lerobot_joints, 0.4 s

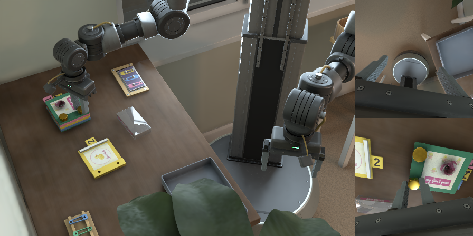R joints 3 4 60 85 -25 -90 -11, 282 -559 57, 0 0 -100, -41 -91 0, 24. L joints 21 -8 -26 83 10 -106 18, 508 65 179, 0 0 -100, 0 -100 0, 110. Torso joints 946. Base. Camera 1330 -50 1181, -68 -13 -72, -19 98 -1
{"right_j1.pos": 2.6, "right_j2.pos": 4.1, "right_j3.pos": 59.9, "right_j4.pos": 85.1, "right_j5.pos": -24.6, "right_j6.pos": -90.0, "right_j7.pos": -11.0, "right_grip.pos": 22, "left_j1.pos": 21.4, "left_j2.pos": -7.9, "left_j3.pos": -26.3, "left_j4.pos": 83.0, "left_j5.pos": 10.1, "left_j6.pos": -105.9, "left_j7.pos": 17.5, "left_grip.pos": 100, "t1.pos": 945.6, "forward.pos": 0.0, "left.pos": 0.0, "turn_left.pos": 0.0}

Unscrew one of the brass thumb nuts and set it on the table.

{"right_j1.pos": 2.3, "right_j2.pos": 8.1, "right_j3.pos": 62.2, "right_j4.pos": 80.8, "right_j5.pos": -53.8, "right_j6.pos": -88.0, "right_j7.pos": -41.0, "right_grip.pos": 14, "left_j1.pos": 21.5, "left_j2.pos": -7.9, "left_j3.pos": -26.4, "left_j4.pos": 83.0, "left_j5.pos": 10.1, "left_j6.pos": -106.0, "left_j7.pos": 17.7, "left_grip.pos": 100, "t1.pos": 944.5, "forward.pos": 0.0, "left.pos": 0.0, "turn_left.pos": 0.0}
